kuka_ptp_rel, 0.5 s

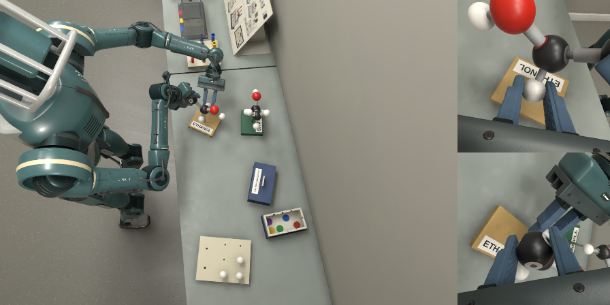R joints 48 -3 -71 95 16 -86 145, 447 151 166, 55 29 -78, 72 30 62, 37. L joints 53 34 -57 61 -71 83 -94, 508 148 110, -23 -73 -64, -95 30 0, 24. Torso joints 467. Base. Camera 430 -539 1292, 11 36 -93, 99 -13 6

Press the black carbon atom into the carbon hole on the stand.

R: PTP_REL {A1 -0.15, A2 0.42, A3 0.28, A4 -0.20, A5 0.37, A6 0.77, A7 -0.38}
R: GRIP(27.8)
L: PTP_REL {A1 -0.14, A2 0.19, A3 0.03, A4 0.24, A5 0.02, A6 -0.05, A7 0.00}
L: GRIP(0.0)
